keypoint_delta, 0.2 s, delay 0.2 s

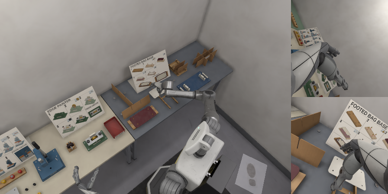R 163 1632 1122, -11 99 -7, -61 -1 79, 104, tips 8 -18 129, 25 122 131, 6 124 134, -13 125 127. L -283 1247 306, 5 -17 98, 100 -2 -6, 104, tips 9 10 133, 25 -112 135, 7 -113 135, -11 -113 131. Base. Camera 1735, 4 84 54, 100 -4 0

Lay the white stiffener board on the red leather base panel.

R534535558500501501500499501t500501500m500500500r500499500 L500500500
